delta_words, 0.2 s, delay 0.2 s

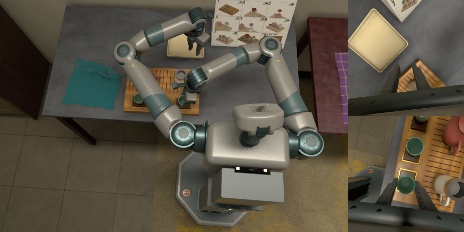R 20 1371 542, -21 98 0, -2 0 100, 51. L 77 1316 794, 0 100 0, 76 0 -65, 36. Base. Camera 2264, -2 95 32, 100 2 0

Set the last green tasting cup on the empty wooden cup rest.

R down 5 away 2 tipaway 0 close 14 L left 1 tipaway 0 B500500500
